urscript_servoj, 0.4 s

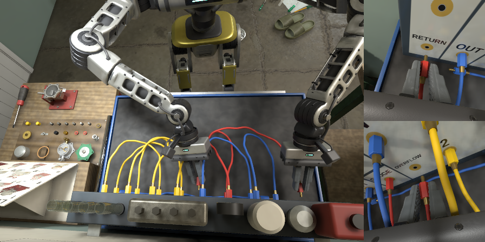R joints 107 22 -118 88 53 -44 -75, 640 -62 68, 76 15 -63, -9 -94 -34, 15. L joints 108 37 -122 82 65 -37 -120, 673 216 67, 74 -7 -67, -9 -100 -1, 15. Torso joints 428. Base. Camera 735 -30 748, -38 -10 -92, 4 99 -12
servoj([1.8630, 0.3816, -2.0638, 1.5278, 0.9251, -0.7761, -1.3117]) # right
rq_move(221) # right
servoj([1.8894, 0.6395, -2.1305, 1.4305, 1.1421, -0.6454, -2.1015]) # left
rq_move(221) # left
set_torso([0.428])
set_base([0.000, 0.000, 0.0000])

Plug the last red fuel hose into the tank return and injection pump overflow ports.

servoj([1.8272, 0.3194, -2.0573, 1.4205, 0.9509, -0.7501, -1.3476]) # right
rq_move(255) # right
servoj([1.8702, 0.6203, -2.1268, 1.3887, 1.1580, -0.6320, -2.1219]) # left
rq_move(255) # left
